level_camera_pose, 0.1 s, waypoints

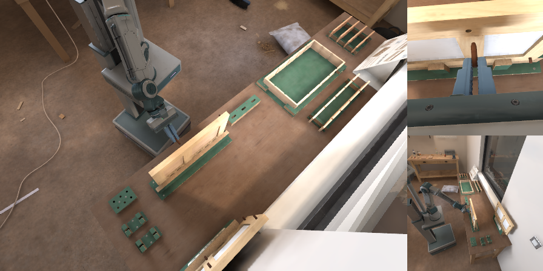R -74 807 329, 44 74 -50, -74 -1 -67, 7. Base. Camera 1041, 5 92 39, 100 -5 0
R481702332544574450426499433007 B500500500

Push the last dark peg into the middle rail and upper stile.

R484702331545574450426500433000
